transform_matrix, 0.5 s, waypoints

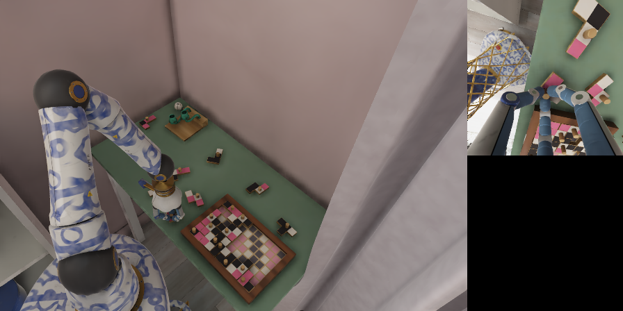R 342 -116 799, 0 0 -100, 45 -89 0, 7, tips 0 -10 146, 11 6 146, -10 6 147. Base. Camera -230 -248 1784, 64 -7 -77, -7 -100 3
matrix: 0.895 0.447 -0.004 0.342 0.447 -0.895 -0.002 -0.116 -0.004 0.000 -1.000 0.799; gripper: 0.007; thumb: 0.000 -0.010 0.146; index: 0.011 0.006 0.146; middle: -0.010 0.006 0.147
base: 0.000 0.000 0.000

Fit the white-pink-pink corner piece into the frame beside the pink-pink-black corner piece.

matrix: 0.583 0.813 -0.006 0.291 0.813 -0.583 0.000 -0.183 -0.003 -0.005 -1.000 0.835; gripper: 0.000; thumb: 0.000 -0.002 0.143; index: 0.000 0.001 0.140; middle: 0.001 0.000 0.141
